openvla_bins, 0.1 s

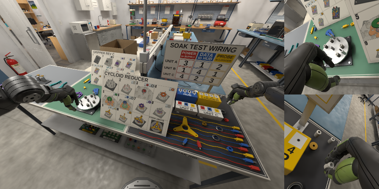R 606 50 653, 1 75 66, 35 -62 70, 7, tips 16 34 124, 24 56 125, 6 57 126, -10 41 59, -22 41 54. L -344 60 489, 0 74 67, 13 66 -74, 12, tips 15 -28 125, 15 -66 126, 6 -44 74, -10 -40 66, -21 -39 59. Base. Head 0 41. Camera 1400, 0 -75 -66

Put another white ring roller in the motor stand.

118 119 121 128 127 127 0 128 128 128 128 128 128 128 128 128 128 128 128 128 128 128 128 128 128 128 128 128 30 128 128 128 128 128 128 128 128 128 128 128 128 128 128 128 128 128 128 128 128
